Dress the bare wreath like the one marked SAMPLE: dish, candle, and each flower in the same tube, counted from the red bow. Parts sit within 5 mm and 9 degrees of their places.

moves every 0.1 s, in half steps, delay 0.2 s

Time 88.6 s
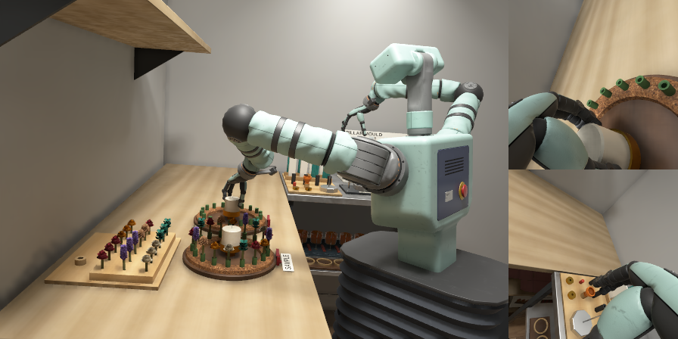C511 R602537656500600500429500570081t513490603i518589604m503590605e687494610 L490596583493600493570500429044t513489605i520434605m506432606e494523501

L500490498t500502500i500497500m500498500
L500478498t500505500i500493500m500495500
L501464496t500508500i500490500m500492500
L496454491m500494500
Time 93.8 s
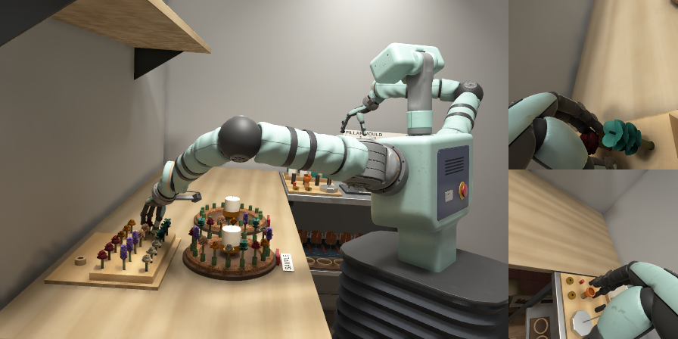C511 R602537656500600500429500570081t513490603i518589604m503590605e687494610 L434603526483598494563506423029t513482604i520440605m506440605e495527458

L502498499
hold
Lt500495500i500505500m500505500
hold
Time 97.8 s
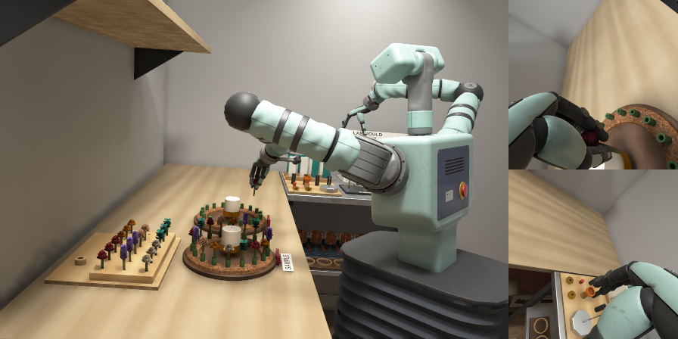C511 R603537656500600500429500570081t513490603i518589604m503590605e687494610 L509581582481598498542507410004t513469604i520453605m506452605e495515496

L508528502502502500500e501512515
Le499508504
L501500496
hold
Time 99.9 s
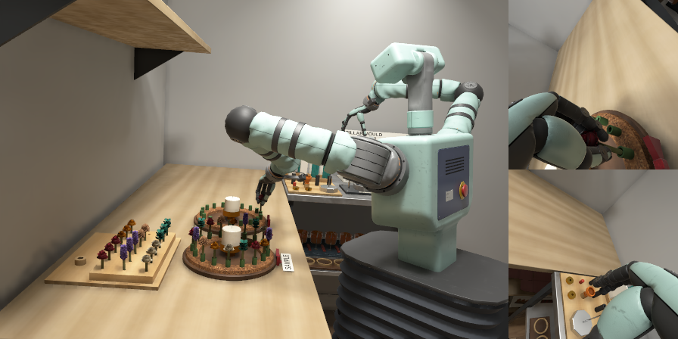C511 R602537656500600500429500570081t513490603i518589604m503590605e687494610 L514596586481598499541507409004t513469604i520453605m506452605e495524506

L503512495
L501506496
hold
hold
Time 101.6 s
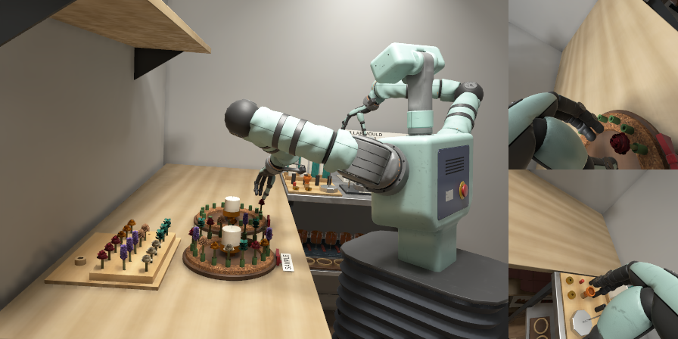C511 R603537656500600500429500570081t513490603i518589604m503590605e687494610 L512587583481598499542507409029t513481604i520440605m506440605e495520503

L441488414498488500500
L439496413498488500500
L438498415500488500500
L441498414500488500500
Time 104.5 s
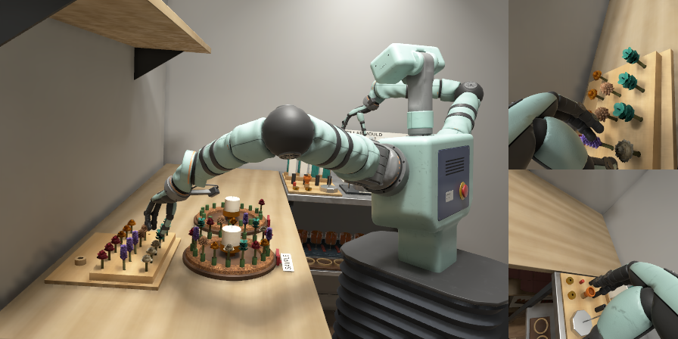C511 R602537656500600500429500570081t513490603i518589604m503590605e687494610 L447591491483598491575507435029t513481604i520440605m506440605e516519430

L502538500
L502520499500500500500
L504506499
hold
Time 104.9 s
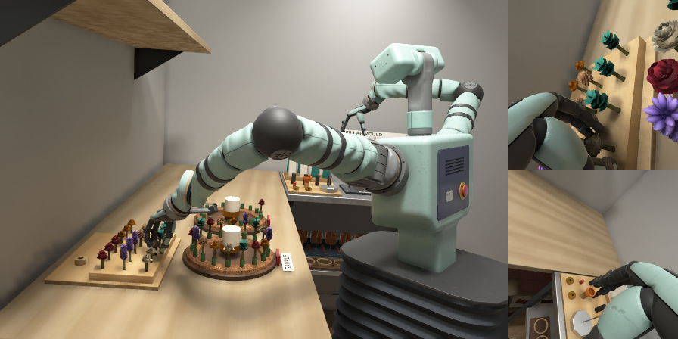C511 R602537656500600500429500570081t513490603i518589604m503590605e687494610 L446602492483598492575507435029t513481604i520440605m506440605e511520433

hold
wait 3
L502496500
hold
hold
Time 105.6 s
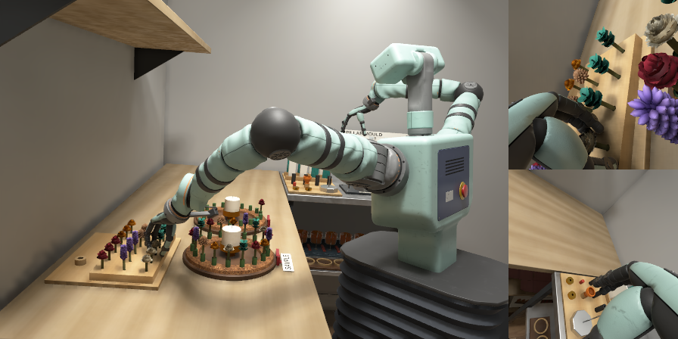C511 R602537656500600500429500570081t513490603i518589604m503590605e687494610 L447604492483598492575507435029t513481604i520440605m506440605e511520434

L502498500
hold
Lt500497500i500503500m500503500
Lt500495500i500505500m500505500
Li500505500
Lt500496500i500505500m500505500
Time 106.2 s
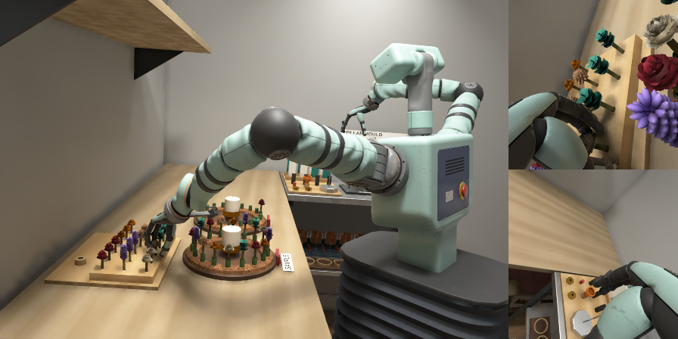C511 R602537656500600500429500570081t513490603i518589604m503590605e687494610 L447604492483598492575507435028t513481604i520441605m506440605e511520434

Lt500497500i500505500m500505500
Lt500497500i500505500m500505500
Lt500497500i500505500m500505500
Lt500496500i500504500m500504500
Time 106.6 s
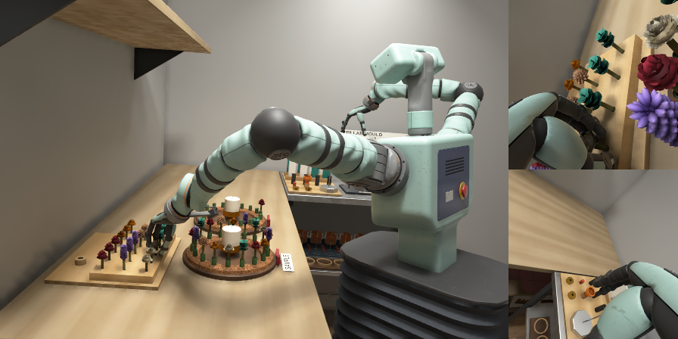C511 R602537656500600500429500570081t513490603i518589604m503590605e687494610 L447604492483598492575507435016t513476604i520447605m506447605e511520434

Lt500496500
Lt500496500
Lt500499500i500502500m500502500
Lt500499499i500502499
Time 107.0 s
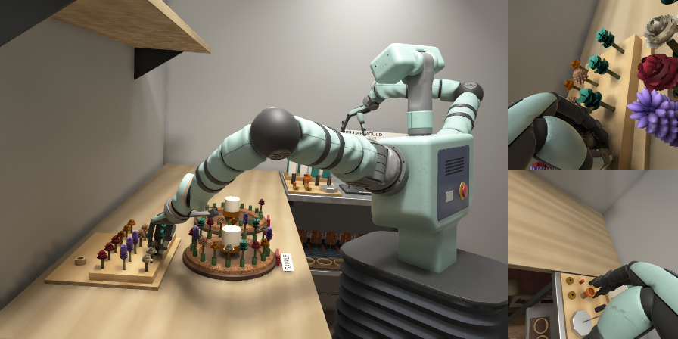C511 R602537656500600500429500570081t513490603i518589604m503590605e687494610 L447604492483598492575507435007t513472604i520452606m506452605e511520434

L502494499t500499500i500501500m500501500
L502482499i500499500
L502466500t500499500i499500500
L502444500i500500499
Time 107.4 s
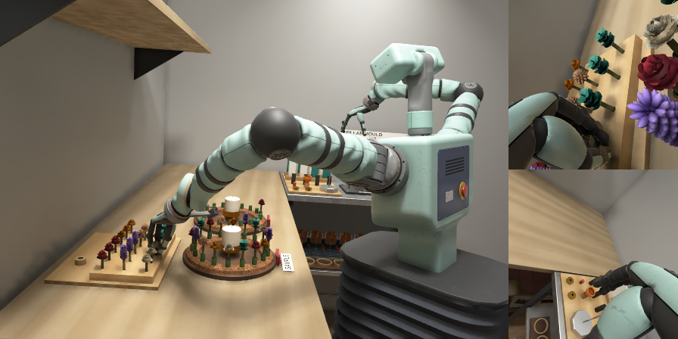C511 R602537656500600500429500570081t513490603i518589604m503590605e687494610 L447604492483598492575507435003t513470604i520454605m506453605e511520434

L502424500
L507416506t500499500
L513418515500498500500
L526434539500496500500
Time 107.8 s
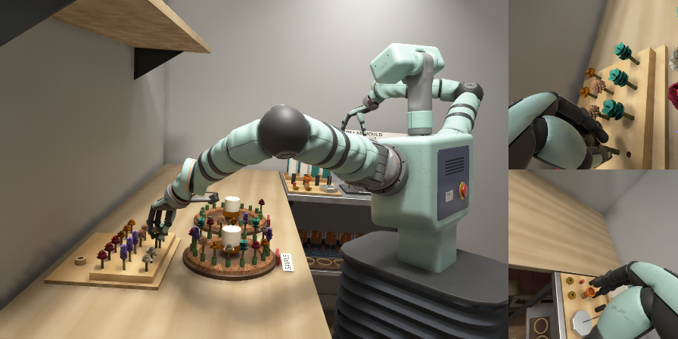C511 R602537656500600500429500570081t513490603i518589604m503590605e687494610 L447592492483598492575507435003t513469604i520454604m506453605e515519430

L540452563500494500500
L551472580500492500500
L557486590500492500500i500502500m499502499
L559494590500492500500i500500501m500501499
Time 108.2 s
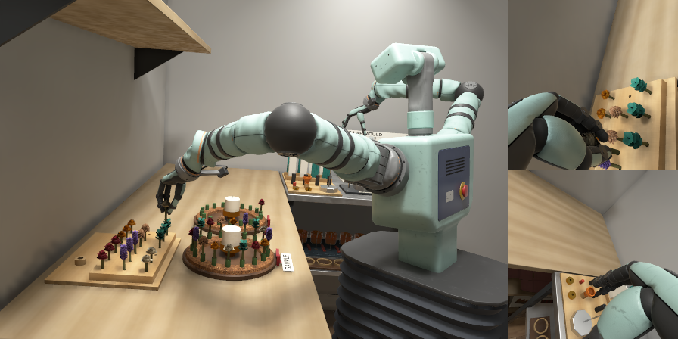C511 R602537656500600500429500570081t513490603i518589604m503590605e687494610 L452578500483598491577507437002t513468604i520454604m506453605e516517429

L559496590500490498500i500501500m500502499
L559496590500490498500i500501500e449490576
L559496590500492500500e452484589
L559496590500492500500
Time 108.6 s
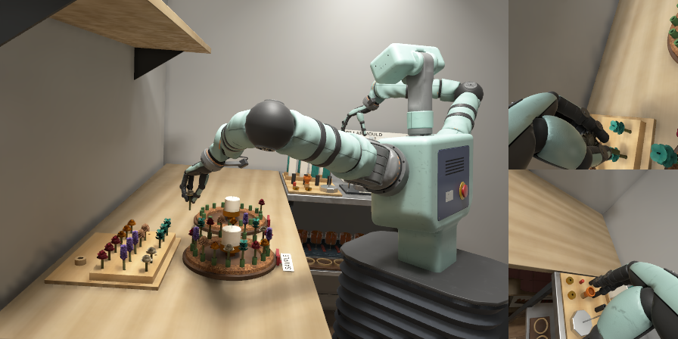C511 R602537656500600500429500570081t513490603i518589604m503590605e687494610 L465577520484598490581507442002t513468604i520454605m506454605e507517440

L559498590500492500500
L559498590502492500500m500501500
L559496588502490500500
L559496588500490500500
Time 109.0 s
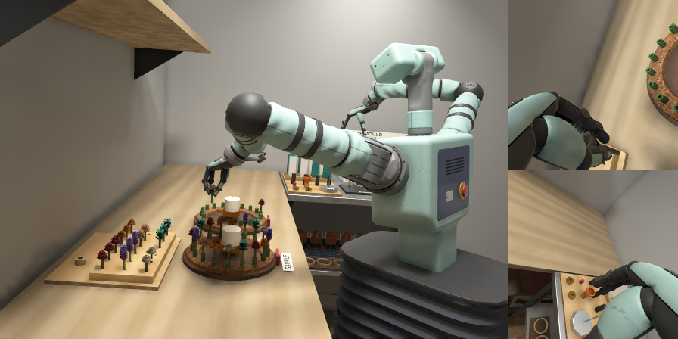C511 R602537656500600500429500570081t513490603i518589604m503590605e687494610 L477577541485598488585507448001t513469604i520455605m506454605e497514461

L559498590500492498500e504482622
L559498590502492499500
L559496588502492500500t499500500
L559496588500492500500
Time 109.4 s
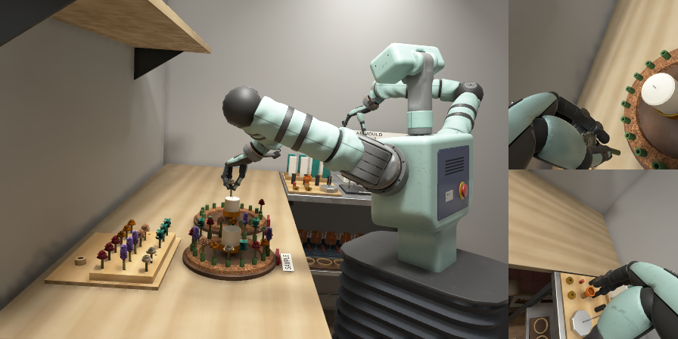C511 R602537656500600500429500570081t513490603i518589604m503590605e687494610 L490577561486598487589507454001t513469604i520455605m506454605e495511488

L557498588500492500500
L554506583502492500500
L550512576502492500500
L535520552
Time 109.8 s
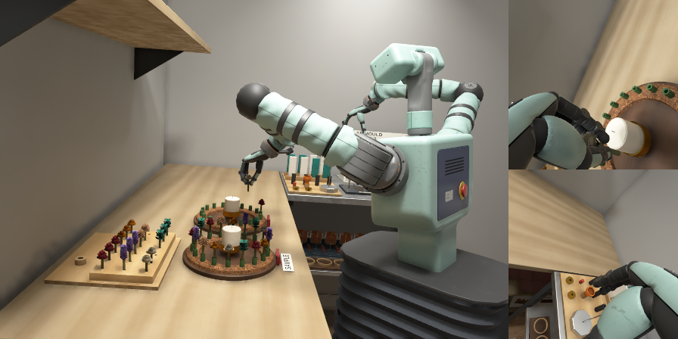C511 R602537656500600500429500570081t513490603i518589604m503590605e687494610 L503577581487598486592506460001t513469604i520455605m506454605e502509513

L519522525
L506514508502500499500
hold
L499498496502500500500
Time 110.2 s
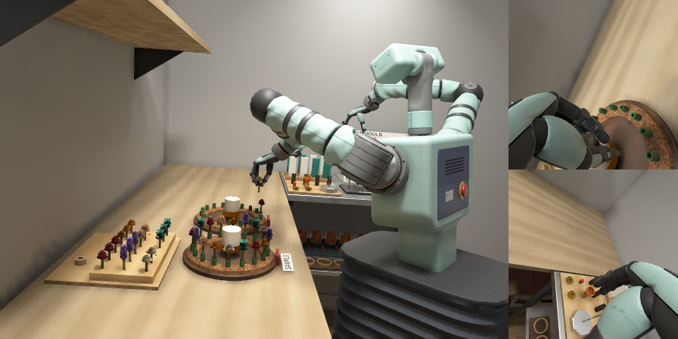C511 R603537656500600500429500570081t513490603i518589604m503590605e687494610 L511581594487598486593507464001t513469604i520455605m506454605e510512527

hold
hold
hold
hold
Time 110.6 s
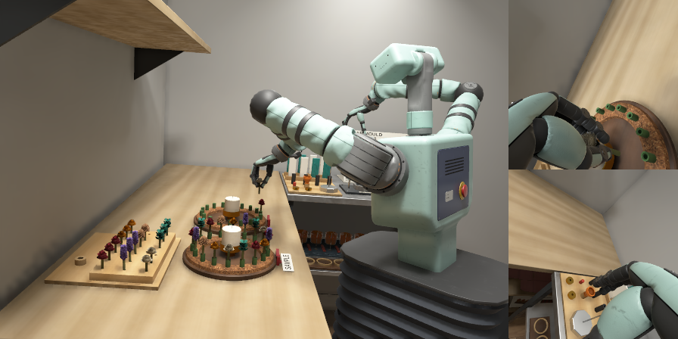C511 R602537656500600500429500570081t513490603i518589604m503590605e687494610 L511582594487598486593507464001t513469604i520455605m506454605e510512528

hold
L498496493
hold
hold
